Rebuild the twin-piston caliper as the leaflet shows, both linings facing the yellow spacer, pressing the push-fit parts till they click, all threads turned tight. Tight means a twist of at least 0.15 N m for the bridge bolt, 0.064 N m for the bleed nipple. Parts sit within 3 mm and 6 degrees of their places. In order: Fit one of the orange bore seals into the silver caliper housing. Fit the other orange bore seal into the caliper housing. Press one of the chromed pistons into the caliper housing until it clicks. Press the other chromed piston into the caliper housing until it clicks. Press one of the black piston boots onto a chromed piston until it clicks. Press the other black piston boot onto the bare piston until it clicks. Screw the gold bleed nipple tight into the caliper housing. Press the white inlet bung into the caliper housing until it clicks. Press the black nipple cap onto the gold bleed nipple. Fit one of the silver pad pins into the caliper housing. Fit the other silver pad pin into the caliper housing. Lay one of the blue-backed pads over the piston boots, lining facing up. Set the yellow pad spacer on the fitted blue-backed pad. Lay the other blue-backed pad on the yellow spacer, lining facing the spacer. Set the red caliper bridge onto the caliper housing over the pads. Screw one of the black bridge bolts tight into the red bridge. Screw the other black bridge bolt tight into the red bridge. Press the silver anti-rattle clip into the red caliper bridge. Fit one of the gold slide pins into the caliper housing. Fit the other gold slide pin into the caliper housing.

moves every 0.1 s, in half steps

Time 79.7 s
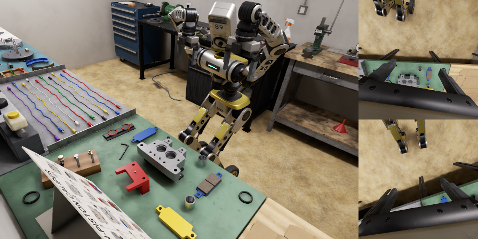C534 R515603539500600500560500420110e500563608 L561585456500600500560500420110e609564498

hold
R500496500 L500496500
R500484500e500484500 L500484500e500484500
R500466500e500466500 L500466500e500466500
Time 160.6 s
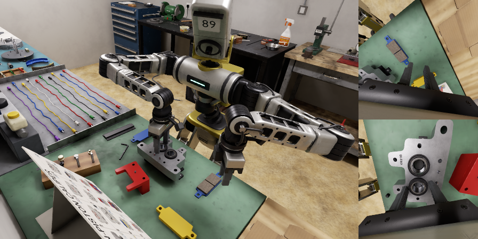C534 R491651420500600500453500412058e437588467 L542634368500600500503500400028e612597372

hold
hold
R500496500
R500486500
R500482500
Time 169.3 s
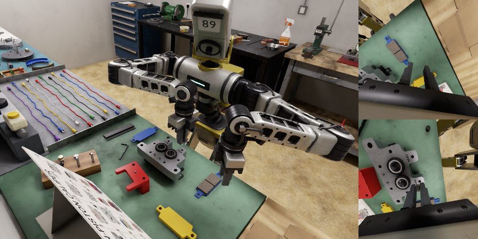C534 R511642419500600500570500572011e449590454 L542634368500600500503500400028e612597372

R504526501
R500510500
hold
hold
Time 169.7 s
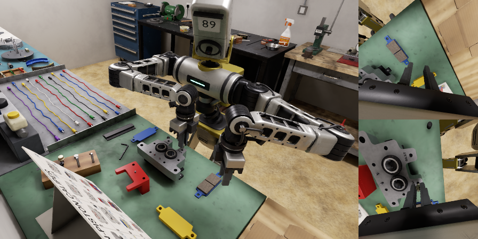C534 R512646419500600500568500574011e449592454 L542634368500600500503500400028e612597372

R498506501
R500512500
R500514500
R500512500
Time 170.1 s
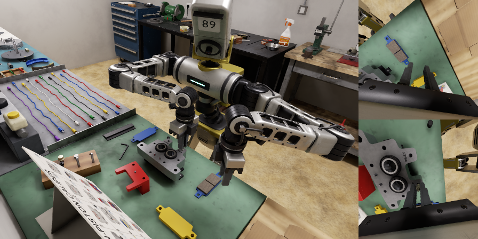C534 R512648419500600500568500573011e449593454 L542634368500600500503500400028e612597372

R500510500
R500510500
hold
hold
hold
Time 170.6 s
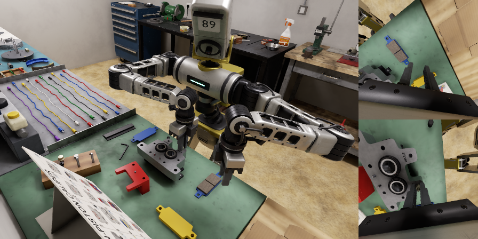C534 R512649419500600500568500573011e449594454 L542634368500600500503500400028e612597372

R500502500500544500500
R500502500500590500500
R500502500500608500500
R500502500500610500500e504488499
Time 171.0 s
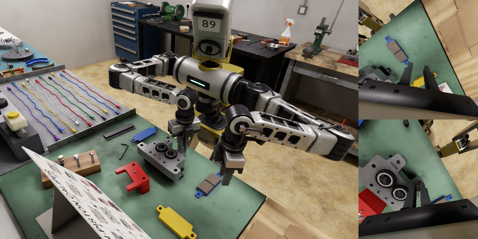C534 R512649419500600500592500540011e449593454 L542634368500600500503500400028e612597372

R500502500500612500500
R500502500500612500500
R499502498500610500500
R499502498501610502500
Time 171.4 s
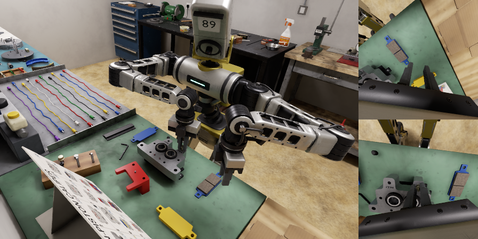C534 R512649419500600500587500452011e449590454 L542634368500600500503500400028e612597372

R498502499501610502500
R498502501500610500500
R498502501500610500500e501486502
R498502501500610500500
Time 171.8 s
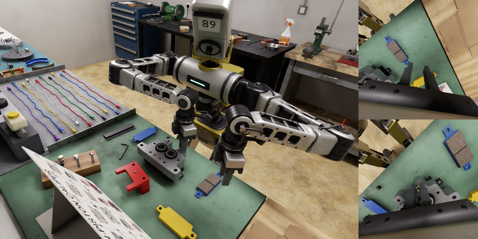C534 R512649419500600500525500403011e449588454 L542634368500600500503500400028e612597372

R498500501501610502500
R498500501501610502500
R498500501500610500500
R499500502500610500500
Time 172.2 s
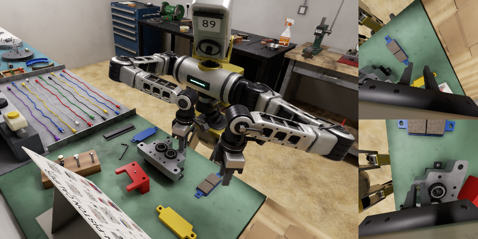C534 R512649418500600500447500415011e450586454 L542634368500600500503500400028e612597372

R499500502500610500500e505478503
R499500502502610501500
R499500502502610501500
R499500502500610500500
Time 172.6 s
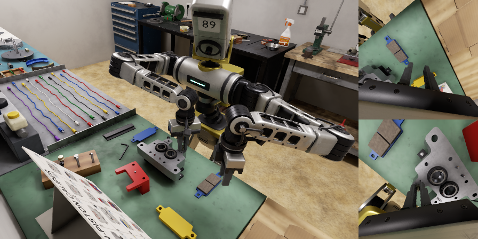C534 R512649418500600500402500481011e451582455 L542634368500600500503500400028e612597372

R499500502500610500500
R499500504502610501500
R499500504502610501500
R501500504500610500500
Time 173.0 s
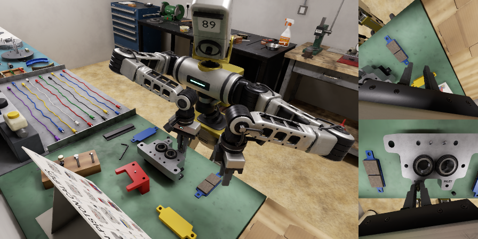C534 R512649418500600500419500558011e452578455 L542634368500600500503500400028e612597372

R501500502500610500500
R501500502502610499500
R501500502502610499500
R501500502502602499500
